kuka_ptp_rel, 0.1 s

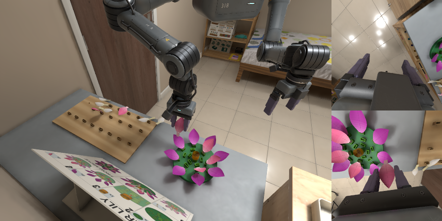R joints 70 63 -89 97 -77 -9 -17, 432 -387 938, -4 1 -100, -64 -77 2, 41. L joints 24 -13 -26 88 0 -115 29, 501 -3 991, 0 0 -100, 0 -100 0, 94. Torso joints 519. Base. Camera 847 -549 1421, -72 18 -67, 26 97 -2

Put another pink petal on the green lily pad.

R: PTP_REL {A1 0.99, A2 -2.89, A3 -1.74, A4 -2.21, A5 0.64, A6 0.59, A7 -6.43}
R: GRIP(39.6)
L: PTP_REL {A1 0.04, A2 -0.02, A3 0.01, A4 0.01, A5 0.00, A6 -0.05, A7 0.00}
